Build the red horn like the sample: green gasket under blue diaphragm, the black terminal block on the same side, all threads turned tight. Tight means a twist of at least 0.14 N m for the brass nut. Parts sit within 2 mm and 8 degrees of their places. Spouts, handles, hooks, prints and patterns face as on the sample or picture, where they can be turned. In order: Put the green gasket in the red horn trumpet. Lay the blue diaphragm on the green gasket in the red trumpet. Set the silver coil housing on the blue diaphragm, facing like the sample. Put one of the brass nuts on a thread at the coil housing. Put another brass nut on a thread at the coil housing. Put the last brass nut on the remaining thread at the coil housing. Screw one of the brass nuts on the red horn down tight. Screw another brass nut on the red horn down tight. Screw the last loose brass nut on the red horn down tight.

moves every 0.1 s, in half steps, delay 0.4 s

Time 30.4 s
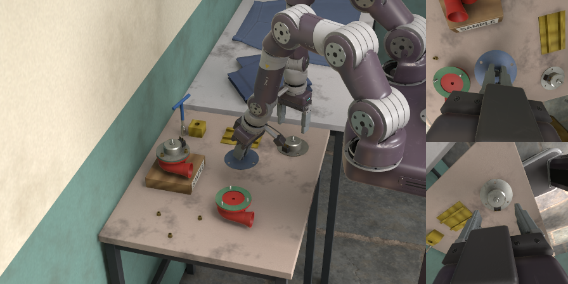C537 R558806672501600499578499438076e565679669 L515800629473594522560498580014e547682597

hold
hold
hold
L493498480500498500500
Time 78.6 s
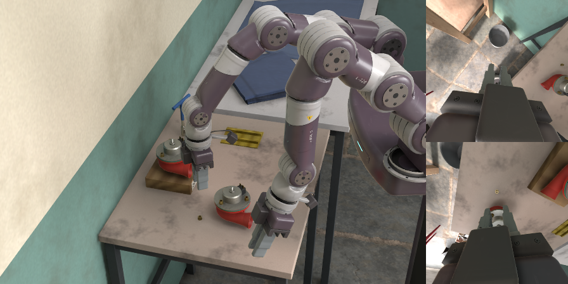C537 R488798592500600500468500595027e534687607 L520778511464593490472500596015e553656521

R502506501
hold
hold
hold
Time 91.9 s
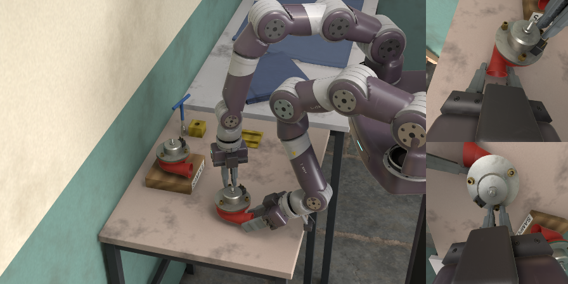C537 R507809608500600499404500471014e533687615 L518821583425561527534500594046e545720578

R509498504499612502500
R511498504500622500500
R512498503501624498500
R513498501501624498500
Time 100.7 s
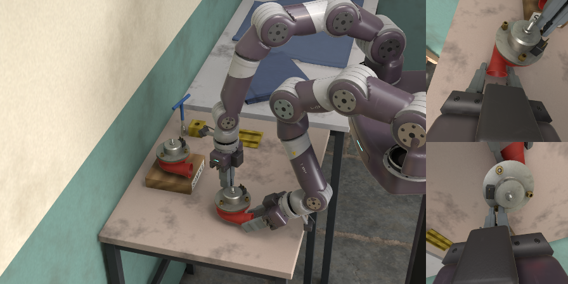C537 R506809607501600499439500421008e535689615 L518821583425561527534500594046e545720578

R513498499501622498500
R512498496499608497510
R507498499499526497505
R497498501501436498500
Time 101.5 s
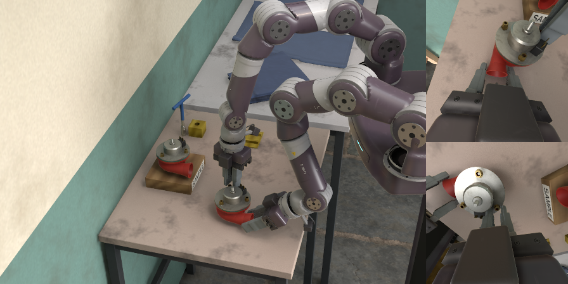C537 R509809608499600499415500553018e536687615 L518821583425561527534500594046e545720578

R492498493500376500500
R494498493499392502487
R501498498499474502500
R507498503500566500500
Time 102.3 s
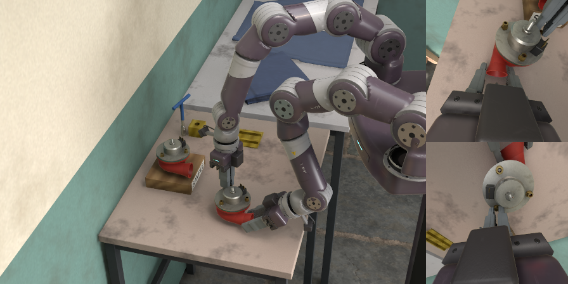C537 R506809607500600499439500421009e536689615 L518821583425561527534500594046e545720578

R514498497499624497500
R512498496499608497510
R507498499499524497504
R497498501501434498500
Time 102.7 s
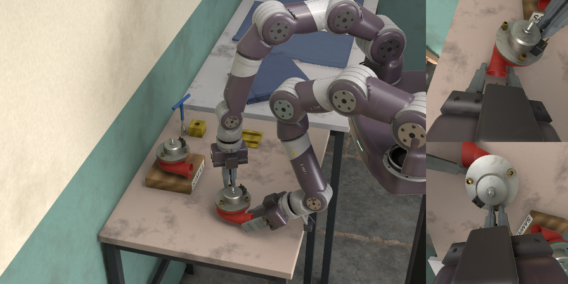C537 R507809608499600499400499493009e536688615 L518821583425561527534500594046e545720578

R491498501501386498500
R492498499500376500500
R491498496500374500500
R493500497500376500500
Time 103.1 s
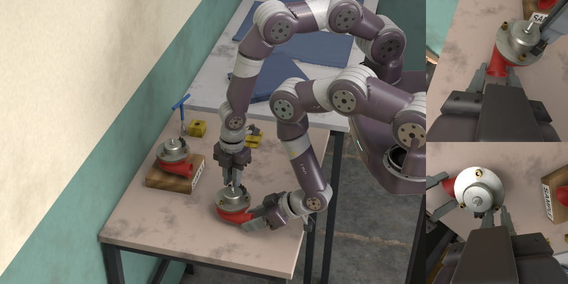C537 R509809608499600500415499552013e537687615 L518821583425561527534500594046e545720578

R493498495500376500500
R494498493500392500487
R499498497500474500500
R506498502500564500500
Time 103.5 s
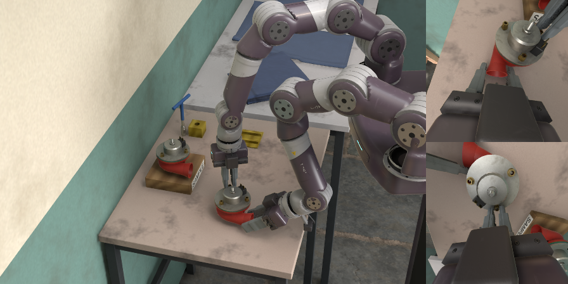C537 R507809608500600499404500471013e536688615 L518821583425561527534500594046e545720578

R511498504499614502500
R511498504500624500500
R512498503500626500500
R513498501501624498500
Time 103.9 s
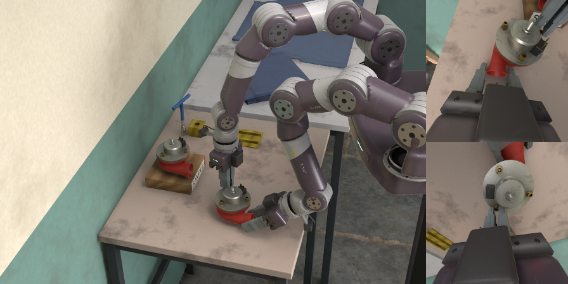C537 R506809607501600499439500421009e536689615 L518821583425561527534500594046e545720578

R514498497501622498500
R512498496499608497510
R507500499499526497504
R497498501501436498500
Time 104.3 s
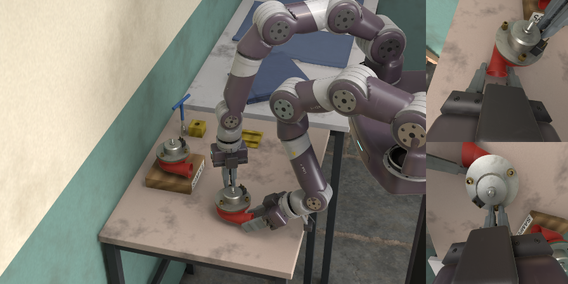C537 R508809608499600499400499494009e536688615 L518821583425561527534500594046e545720578

R493498501501386498500
R490498498500376500500
R491498496500374500500
R491498496500374500500
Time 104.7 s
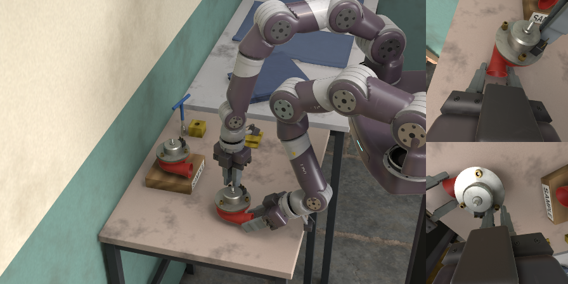C537 R509809608499600499415500553013e537688615 L518821583425561527534500594046e545720578

R493498495500376500500
R494498493499384502500
R496498494499426502500
R500500496500470500500
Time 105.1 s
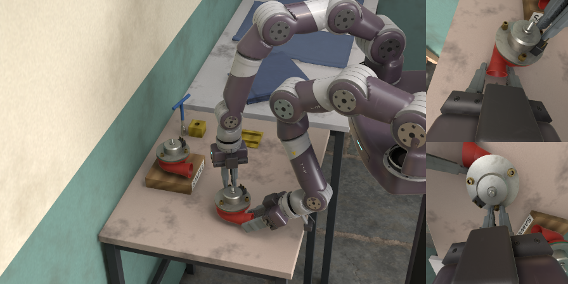C537 R507809608500600499404500471013e536689615 L518821583425561527534500594046e545720578

hold
R503498499
R502498501499510502487
R505498504499550502500
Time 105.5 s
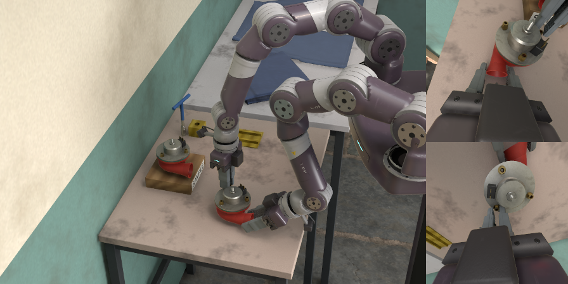C537 R506809607501600499450500413013e536689615 L518821583425561527534500594046e545720578

R507498505500594500500
R509498506500620500500
R511498504500624500500
R514498503501624498500
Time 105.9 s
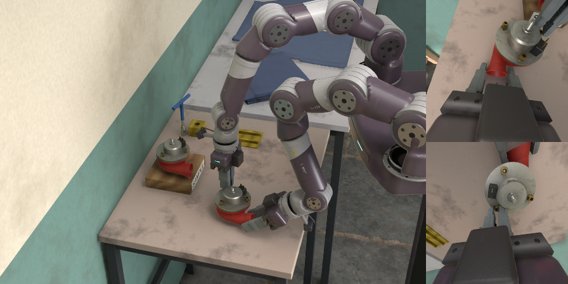C537 R506809607501600499451500413009e536690615 L518821583425561527534500594046e545720578

R513498501501622498500
R513498499501624498500
R512498496499608497510
R507498499499524497505
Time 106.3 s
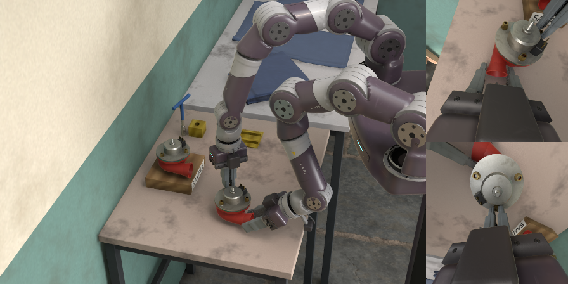C537 R507809608499600499404499472009e536689616 L518821583425561527534500594046e545720578

R497498501501434498500
R490498503501386498500
R491498501500376500500
R490498498500376500500
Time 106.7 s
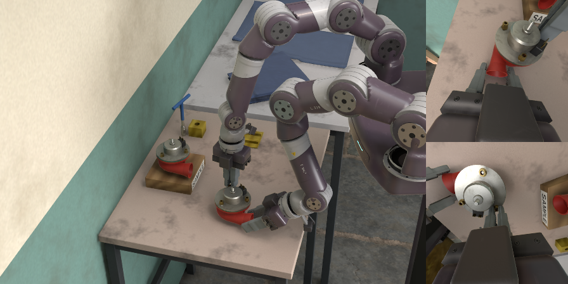C537 R509809608498600500415499553019e537688615 L518821583425561527534500594046e545720578

R493498495500376500500
R492498493500376500500
R494498493500394500486
R501500498499476502500
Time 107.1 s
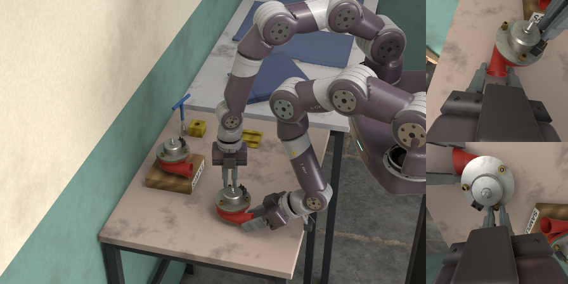C537 R508809608500600499400500493014e537689616 L518821583425561527534500594046e545720578

R507498503499564502500
R511498504500614500500
R511498504500624500500
R512498503500624500500
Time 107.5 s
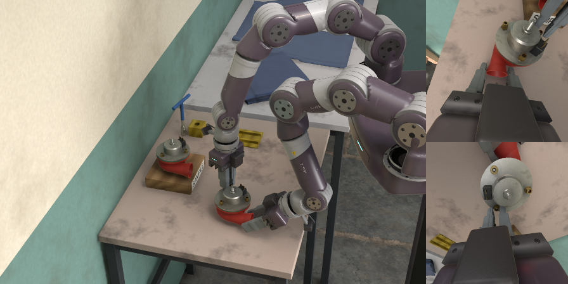C537 R506809607501600499439500421009e536690615 L518821583425561527534500594046e545720578

R513498499501622498500
R514498497501624498500
R512500496499606497510
R505500498499524497505
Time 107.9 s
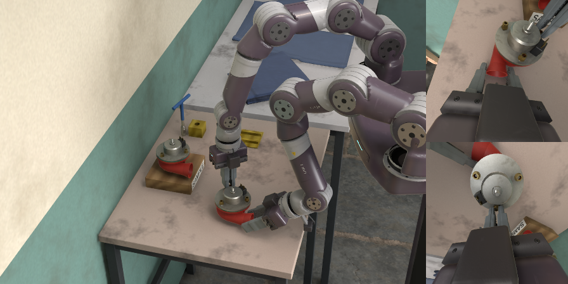C537 R507809608500600499404499472008e537689616 L518821583425561527534500594046e545720578

R497498501501436498500
R492498503500386500500
R491498501500376500500
R493498497500376500500
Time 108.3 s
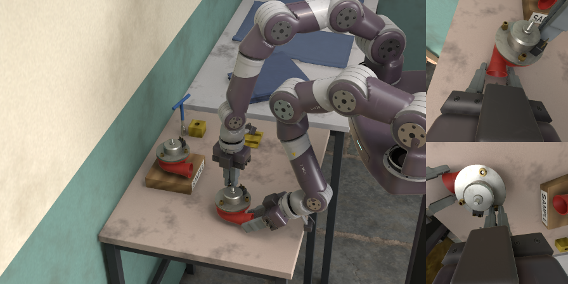C537 R509809608499600500415499553017e537688615 L518821583425561527534500594046e545720578

R491498494500376500500
R492498493500376500500
R494498493500392500487
R499498497500474500500
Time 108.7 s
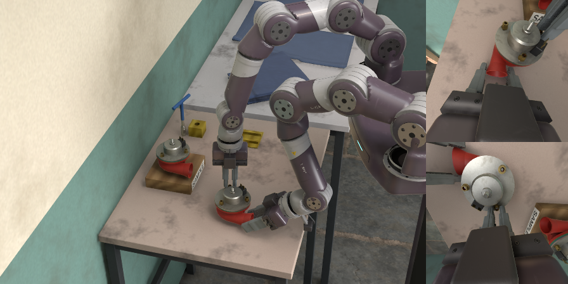C537 R508809608500600499400500493013e537689616 L518821583425561527534500594046e545720578

R505498504500566500500
R510498506500614500500
R511498504502624501500
R512498503502624501500
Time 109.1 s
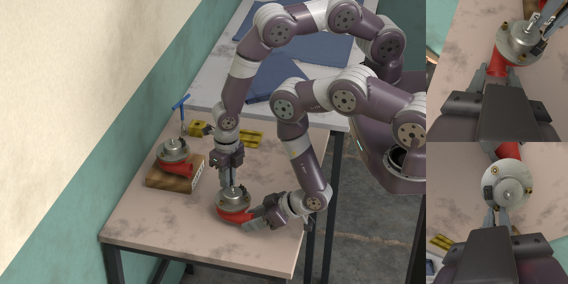C537 R506809607501600499440500420013e536690615 L518821583425561527534500594046e545720578

R513498501500624500500
R513498499499624497500
R512498496499606497510
R507498499501524498504
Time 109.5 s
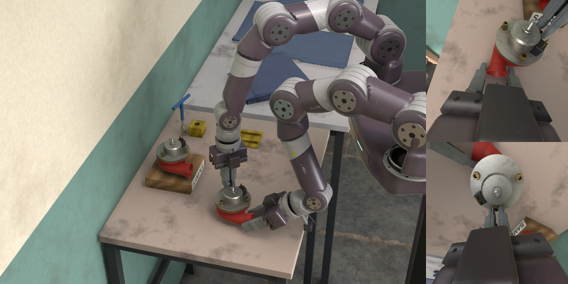C537 R507809608500600499404500471009e537689616 L518821583425561527534500594046e545720578

R497498501501434498500
R491498501501388498500
R490498498500378500500
R491498496500376500500
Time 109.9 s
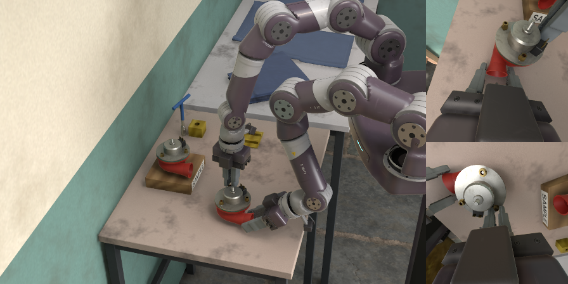C537 R509810608499600499415499553019e537688615 L518821583426561527534500594046e545720578

R493498497500374500500
R493498495500374500500
R494498493499392502487
R499498497499476502500
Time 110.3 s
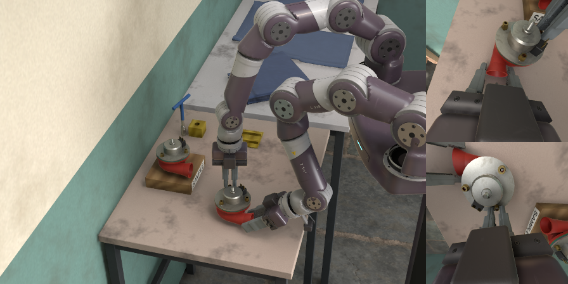C537 R508809608500600499400500493013e537689615 L518821583425561527534500594046e545720578

R507498503500566500500
R511498504500614500500
R511498504500624500500
R513498501500624500500
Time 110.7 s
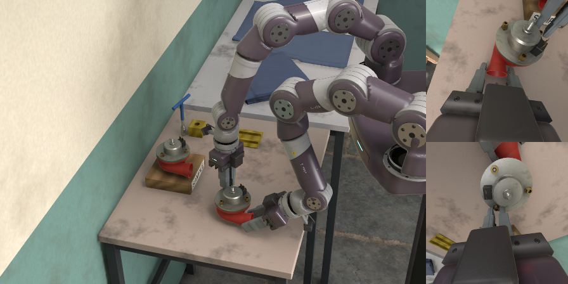C537 R506809607501600499440500420011e537690615 L518821583425561527534500594046e545720578

R513498499501624498500
R514498497499624497500
R512500496499608497510
R505498498499524497504
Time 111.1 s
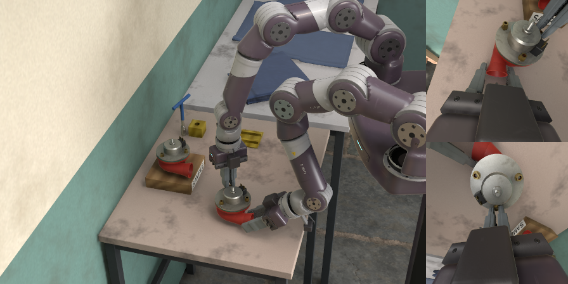C537 R507809608499600499404499471009e537689616 L518821583425561527534500594046e545720578

R497498501499434497500
R493498501501386498500
R491498501500376500500
R490498498500376500500
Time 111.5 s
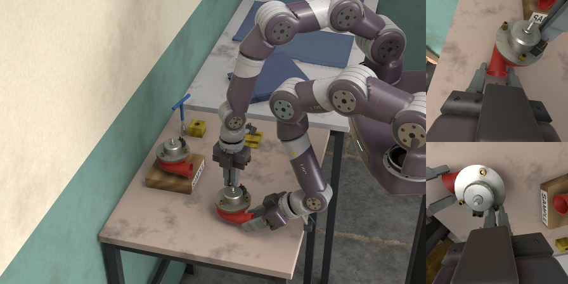C537 R509809608498600500415499553019e538688615 L518821583425561527534500594046e545720578

R491498496500376500500
R494498493500376500500
R495498491499392502487
R499498497499474502500
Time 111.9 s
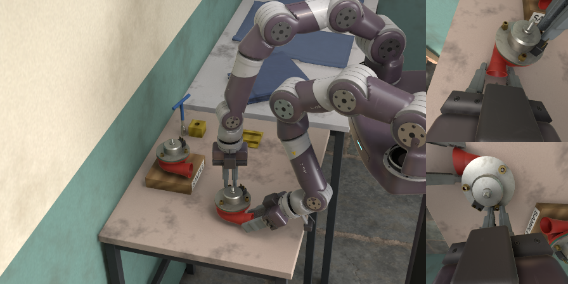C537 R508809608500600499400500493013e537689616 L518821583425561527534500594046e545720578

R505498504500564500500
R509498506500614500500
R511498504500624500500
R512498503500626500500
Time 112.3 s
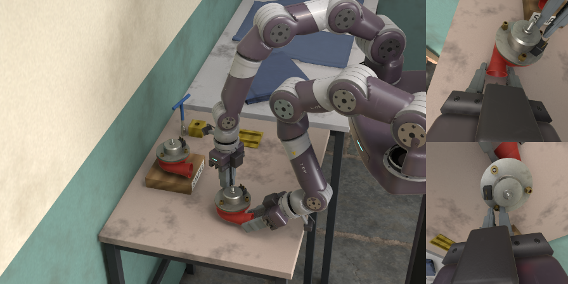C537 R506809607501600499440500420009e537690615 L518821583425561527534500594046e545720578

R513498501501624498500
R513498499501624498500
R512498496501608498510
R507498499499524497505
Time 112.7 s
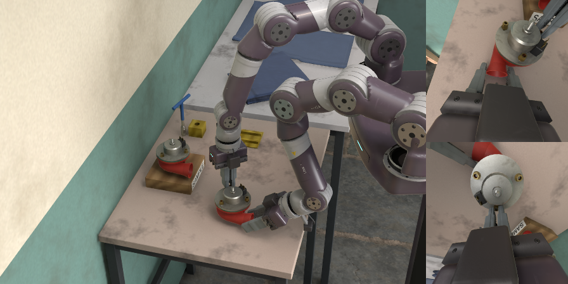C537 R507809608500600499404499471009e537689616 L518821583425561527534500594046e545720578

R499498502499434497500
R492498503500386500500
R489498500500378500500
R491498496500376500500
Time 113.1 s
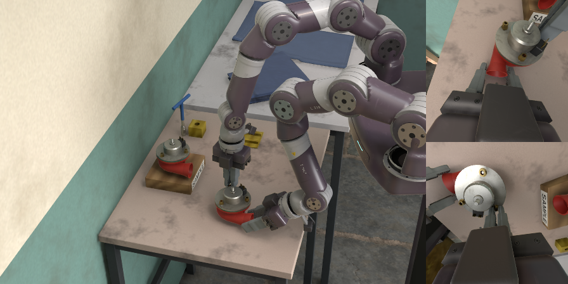C537 R509809608498600500415499553011e538688615 L518821583425561527534500594046e545720578

R491498494502376501500
R494500493502376501500
R494500493500384500500
R498498495500424500500
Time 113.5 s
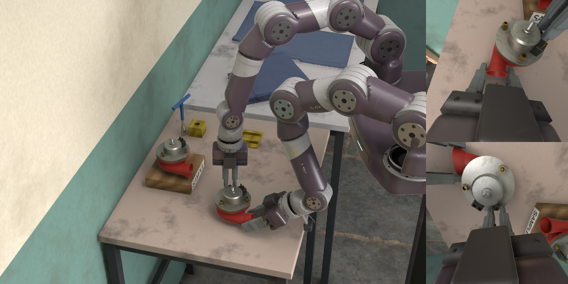C537 R508809608500600499400500493014e537689616 L518821583425561527534500594046e545720578

hold
hold
hold
R504500501500550500486
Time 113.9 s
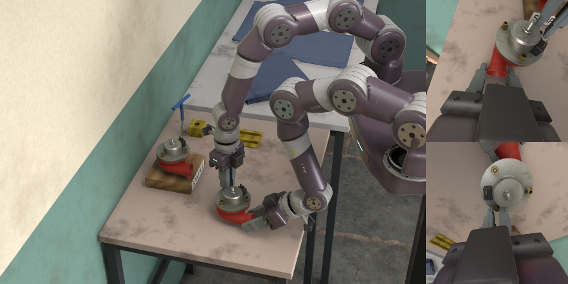C537 R506810607501600500442500419014e537690615 L518821583425561527534500594046e545720578

R505500504500598500500
R509500506499622502500
R511500504500624500500
R512500503500626500500
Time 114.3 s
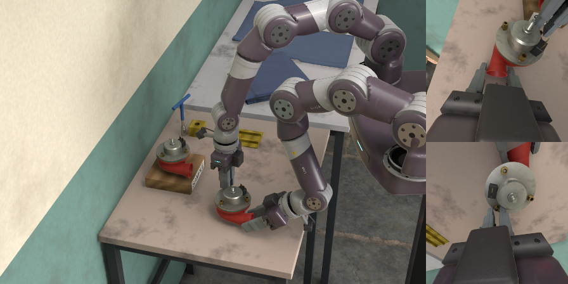C537 R506809607501600500452500412014e537690615 L518821583425561527534500594046e545720578

R513500501500624500500
R512500498501624498500
R512500496499606497510
R505500498501524498505
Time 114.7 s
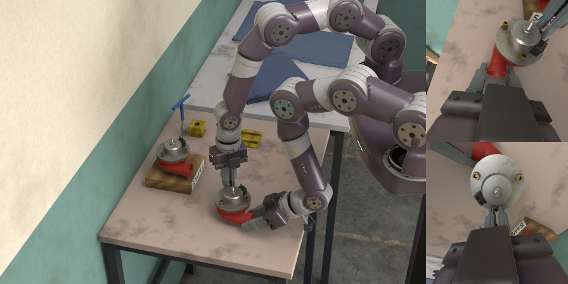C537 R507810608500600499404499471009e537689616 L518821583425561526534500594046e545720578

R497498501500434500500
R490498503500386500500
R491498501500376500500
R492498499500378500500
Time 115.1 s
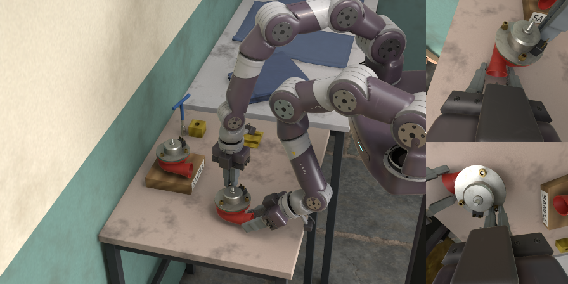C537 R509810608499600500415500553019e538689615 L518821583425561527534500594046e545720578

R491498494500378500500
R492498493500376500500
R494498493500392500486
R501498498499476502500
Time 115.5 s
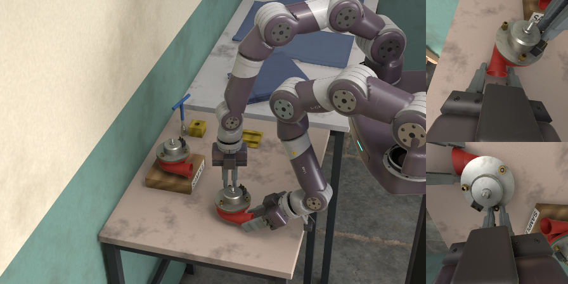C537 R508810608500600499400500492014e537689616 L518821583425561527534500594046e545720578

R506498502499566502500
R509498504500614500500
R511498504500622500500
R512498503500624500500
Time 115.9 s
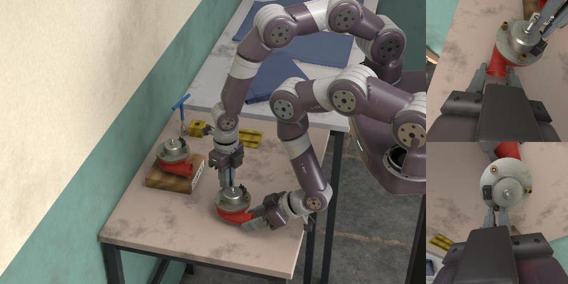C537 R506810607501600499440500420009e537690615 L518821583425561527534500594046e545720578

R513498499501624498500
R512498496501622498500
R512498496499606497510
R505498498499524497504
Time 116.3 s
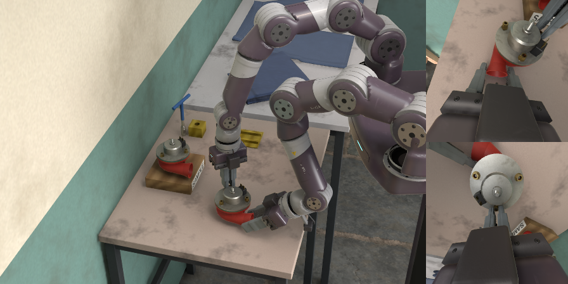C537 R507810608500600499404499471009e537690616 L518821583425561527534500594046e545720578

R497498501501436498500
R493500501500386500500
R491500501500376500500
R490498498500376500500
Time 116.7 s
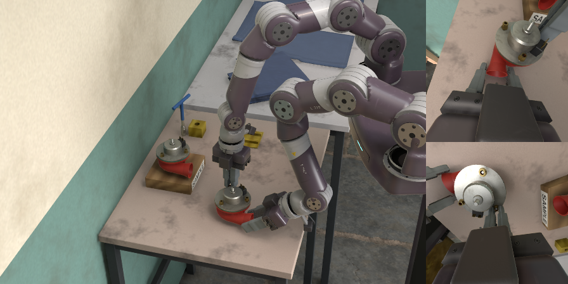C537 R509810608499600500415499553018e538689615 L518821582425561527534500594046e545720578

R491496496500378500500
R494498493500376500500
R495498491499390502487
R501498498500474500500
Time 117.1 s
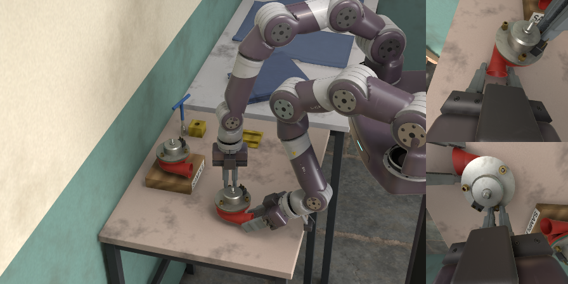C537 R508810608500600499400500492013e537690616 L518821583425561527534500594046e545720578

R506498502500566500500
R509498506500614500500
R511498504500624500500
R512498503500624500500
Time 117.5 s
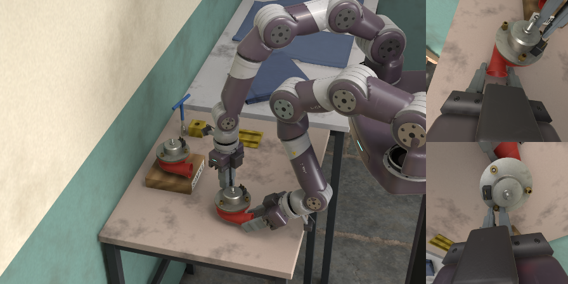C537 R506810607501600499440500420009e537690615 L518821583425561527534500594046e545720578

R513498501501624498500
R512498496501624498500
R512498496499608497510
R505498498499524497505
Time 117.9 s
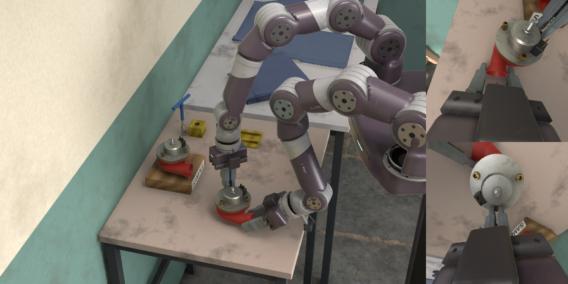C537 R507810608500600499404499471008e537690616 L518821583425561527534500594046e545720578

R497498501499434497500
R493498501500386500500
R491498501500378500500
R490498498500376500500
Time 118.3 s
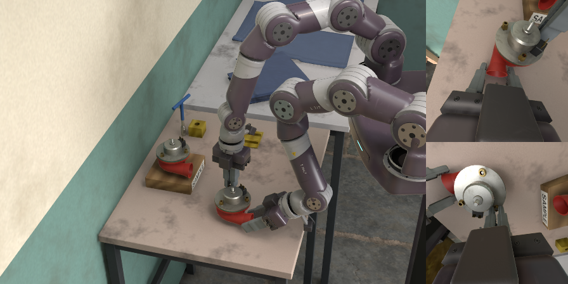C537 R509810608499600500415499553018e538689615 L518821582425561527534500594046e545720578

R491498496500376500500
R494498493502378501500
R495498491501392503487
R501500498500474500500
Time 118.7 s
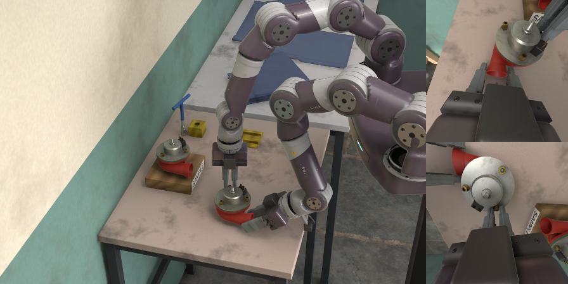C537 R508810608500600499400500493013e538689616 L518821583425561527534500594046e545720578

R505500504500564500500
R509498506500614500500
R511498504500624500500
R512498503500624500500
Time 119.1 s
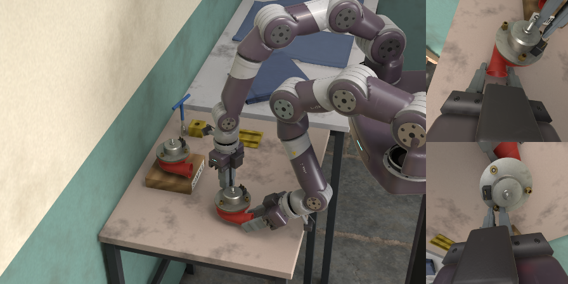C537 R506810607501600500440500420009e537690615 L518821583425561527534500594046e545720578

R513498501500622500500
R514498497500624500500
R512498496498606499510
R505498498498526499504
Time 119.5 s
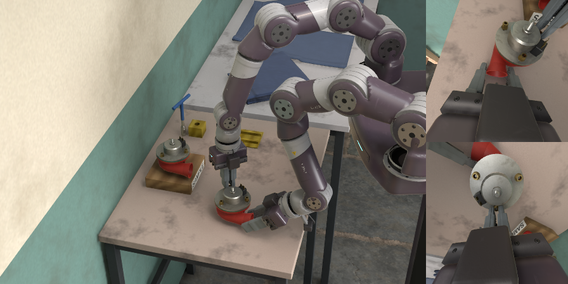C537 R507810608500600499404500472009e537690616 L518821583425561527534500594046e545720578

R497498501499436497500
R491498501501386498500
R491500501500376500500
R492500499500376500500
